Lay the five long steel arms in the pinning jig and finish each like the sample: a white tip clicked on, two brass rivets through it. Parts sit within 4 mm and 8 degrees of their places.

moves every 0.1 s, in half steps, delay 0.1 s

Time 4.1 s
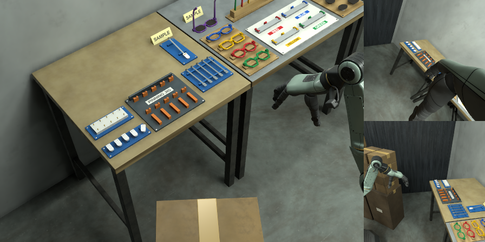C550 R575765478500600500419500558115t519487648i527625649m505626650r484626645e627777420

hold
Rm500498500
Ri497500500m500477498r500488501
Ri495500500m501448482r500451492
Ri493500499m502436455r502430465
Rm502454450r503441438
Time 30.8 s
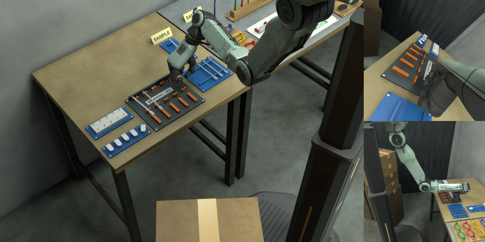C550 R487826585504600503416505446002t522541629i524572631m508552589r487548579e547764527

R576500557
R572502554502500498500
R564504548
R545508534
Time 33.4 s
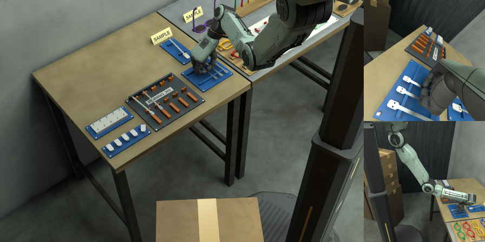C550 R509834602505600504416507446000t522545628i525566630m508552588r487548578e552759539

Ri500497500m500500496r500500496
Rm500500496r500500497
Rm500500496r500500497
Rm500500496r500501497
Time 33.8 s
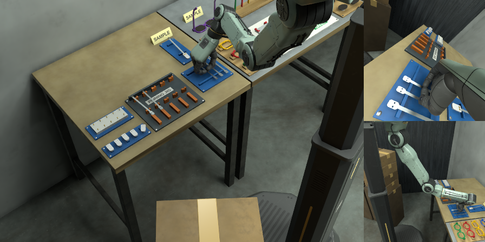C550 R509833602505600504416506446000t523546627i525565631m508552583r487548573e552759539

R500500500
R500490500
R496478498m500501498r500501498
R484468489
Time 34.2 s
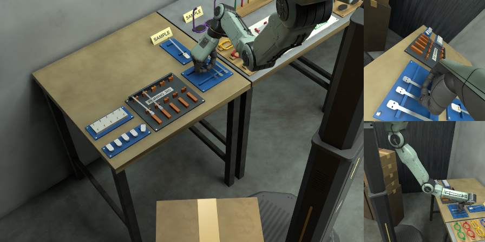C550 R508832602505600504416507446000t523546628i525564630m508552579r487549571e553759539

R469466477t500503499i500498499m500501499r500501499
R449478462
R432492450
R424500443
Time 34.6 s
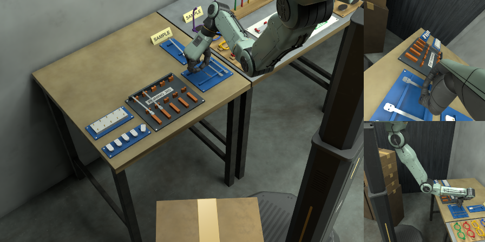C550 R500826595505600504416507446000t522547628i525564630m508553578r487551569e551761535

R422500441498500502500
R424500443
R424500443
R424500443
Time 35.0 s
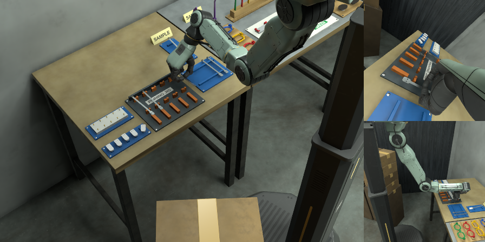C550 R483826583505600503416506446000t522547628i525564630m508553578r487551570e546763528

R424500443498500504500
R428500448
R436502452
R453506466
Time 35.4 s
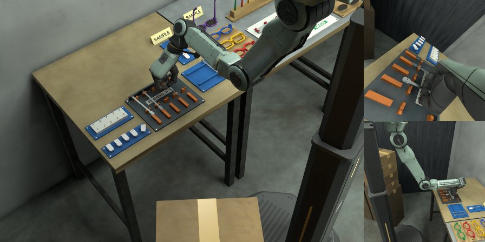C550 R466826570504600503416505446000t522547628i525564630m508553578r487551570e541764523

R473508481
R490506492
R498502498
hold
